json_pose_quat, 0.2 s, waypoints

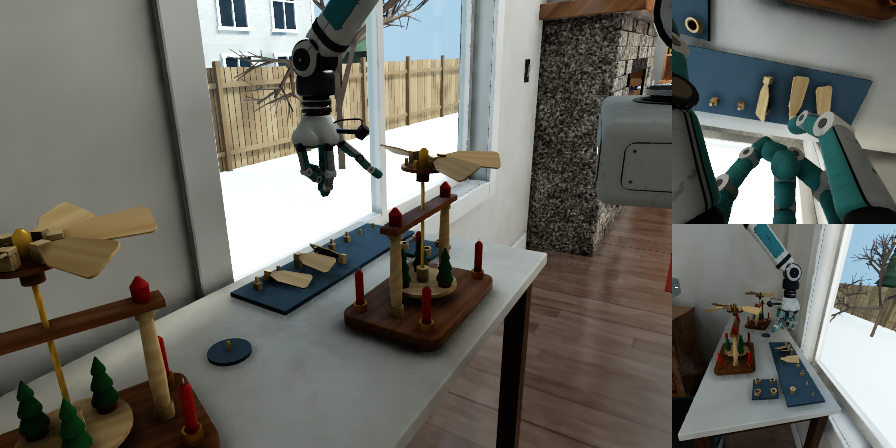R 662 -113 192, 3 0 -100, 80 61 2, 90, tips 0 -124 123, 19 -6 147, -8 -10 124, 13 -17 93, -19 -6 147. Base. Camera 178 709 423, 46 -83 -31, -88 -47 -5
{"arm": {"position": [0.662, -0.113, 0.192], "rotation": [0.014, 0.444, 0.896, 0.005], "gripper": 0.090, "thumb": [0.000, -0.124, 0.123], "index": [0.019, -0.006, 0.147], "middle": [-0.008, -0.010, 0.124], "ring": [0.013, -0.017, 0.093], "little": [-0.019, -0.006, 0.147]}, "base": [0.000, 0.000, 0.000]}

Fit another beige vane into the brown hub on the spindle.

{"arm": {"position": [0.685, -0.105, 0.152], "rotation": [0.009, 0.579, 0.815, 0.004], "index": [0.020, -0.006, 0.147], "little": [-0.019, -0.007, 0.147]}}
